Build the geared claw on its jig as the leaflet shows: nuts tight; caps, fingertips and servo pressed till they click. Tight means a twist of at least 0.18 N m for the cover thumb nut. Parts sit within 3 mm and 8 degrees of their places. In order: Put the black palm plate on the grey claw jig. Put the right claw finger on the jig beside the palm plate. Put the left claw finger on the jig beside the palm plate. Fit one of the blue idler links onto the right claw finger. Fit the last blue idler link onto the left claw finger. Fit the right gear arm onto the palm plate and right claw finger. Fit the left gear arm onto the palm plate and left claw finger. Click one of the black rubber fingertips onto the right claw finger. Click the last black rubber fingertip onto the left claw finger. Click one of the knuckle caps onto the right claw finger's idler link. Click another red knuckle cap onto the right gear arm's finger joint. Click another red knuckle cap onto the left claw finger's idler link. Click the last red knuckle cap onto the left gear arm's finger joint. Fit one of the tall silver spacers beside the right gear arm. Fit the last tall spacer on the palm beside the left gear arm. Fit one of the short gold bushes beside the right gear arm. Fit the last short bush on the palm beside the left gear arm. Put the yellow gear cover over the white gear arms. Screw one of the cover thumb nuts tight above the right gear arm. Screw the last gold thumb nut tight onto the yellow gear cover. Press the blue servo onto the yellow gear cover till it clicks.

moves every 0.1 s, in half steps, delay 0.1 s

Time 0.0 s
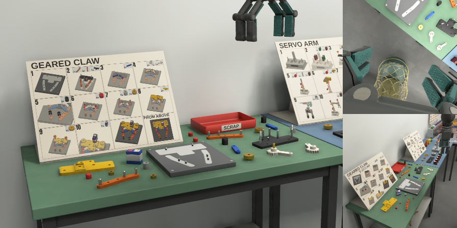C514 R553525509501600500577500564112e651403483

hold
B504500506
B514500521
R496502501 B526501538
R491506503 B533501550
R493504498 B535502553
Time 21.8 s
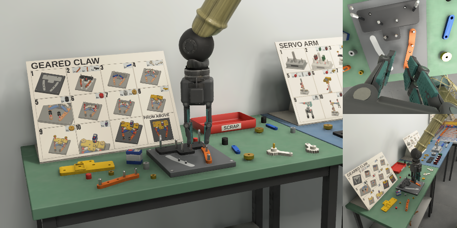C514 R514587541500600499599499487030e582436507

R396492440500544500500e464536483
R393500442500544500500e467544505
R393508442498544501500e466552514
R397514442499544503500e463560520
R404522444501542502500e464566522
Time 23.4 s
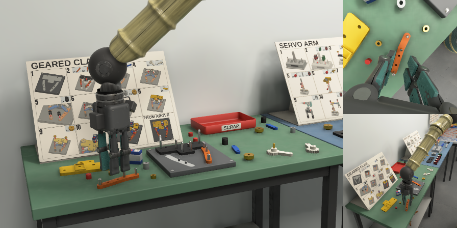C514 R465595514501600500564499423030e561465506

R501502502
hold
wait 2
R497512502
R495526506
R495534503
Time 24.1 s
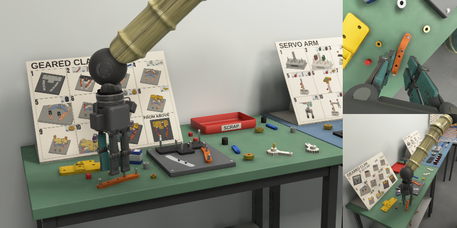C514 R465596515501600500564499423030e561466506

R498530501
R499518498
R502510499
R502506499
hold
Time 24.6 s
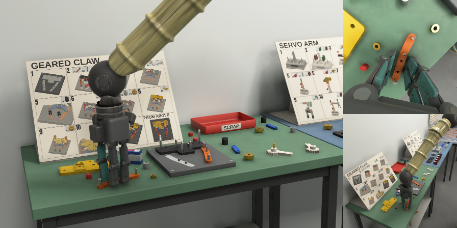C514 R465603515501600500564499423030e558471506

hold
R500498500500498500470
hold
hold
hold
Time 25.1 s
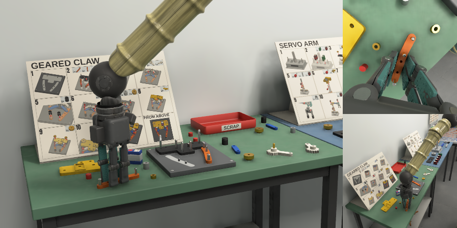C514 R465603515501600500564499423016e558471506

hold
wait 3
R500476500
R503452501500498500500
R513448505500482500500e524464518
R526460514500462500500
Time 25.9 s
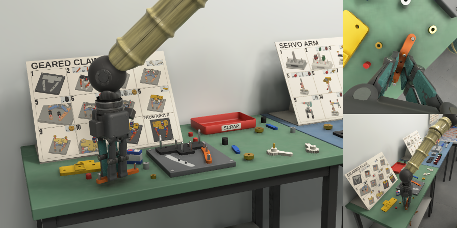C514 R465598516501600500565499424016e560468506

R542468530500446500500
R556470537500434500500
R568472539500428500500e559464576
R571474541499424498500
R574480544499422498500
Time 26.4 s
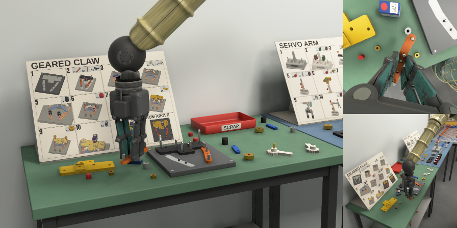C514 R478589523500600500594500466016e572457520

R574484544499422498500
R573488543500424500500e567488578
R570494542502428499500e566496576
R559502537501438497500e554504562
R546508529499450498500
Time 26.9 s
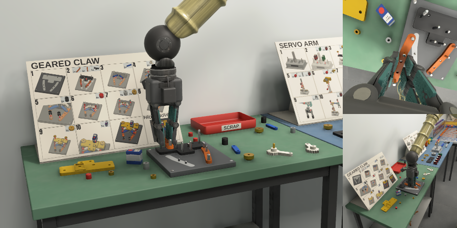C514 R497585535500600500593500538016e591452540

R530512516500464500500
R518516509500476500500
R508524504502488499500
R501532502
R499534498
